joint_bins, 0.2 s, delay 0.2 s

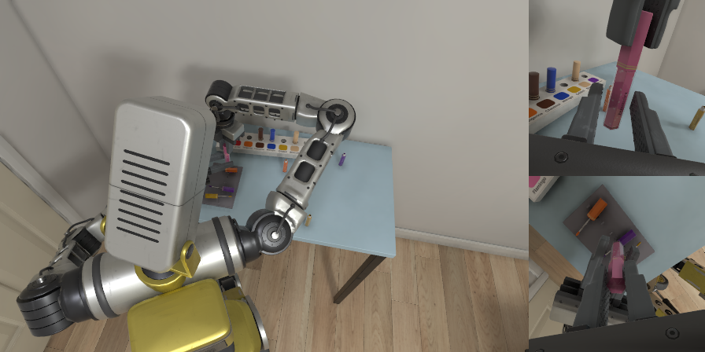R joints 124 53 -113 114 -70 87 113, 393 -222 214, 1 -1 -100, -84 -54 0, 16. L joints 45 7 -67 86 -62 27 -72, 393 -223 150, -2 -100 0, -100 2 0, 29. Torso joints 354. Base. Camera -216 -89 999, 50 -22 -84, -35 -94 3

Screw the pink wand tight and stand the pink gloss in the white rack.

130 128 130 127 130 131 128 14 128 128 128 128 128 128 128 92 128 128 128 128
